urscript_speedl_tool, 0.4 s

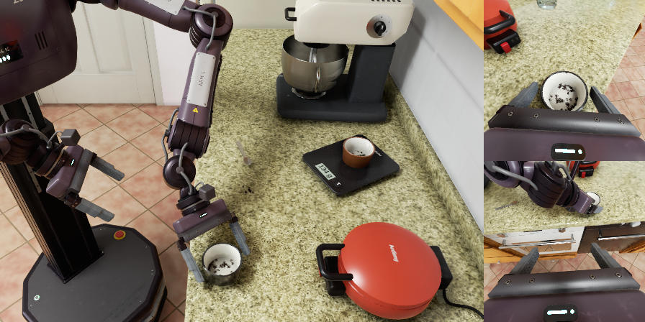R -259 632 577, 71 70 3, 3 0 -100, 104. L -26 727 477, 46 62 -64, -82 1 -58, 104. Camera 762, 1 68 74, 100 -2 0

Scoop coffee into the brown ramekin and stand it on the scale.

speedl(in_tool([0.000, 0.000, 0.000, 0.00, 0.00, 0.00]), a=5) # right
rq_move(14) # right
speedl(in_tool([-0.002, -0.005, 0.002, 0.00, 0.00, 0.00]), a=5) # left
rq_move(14) # left
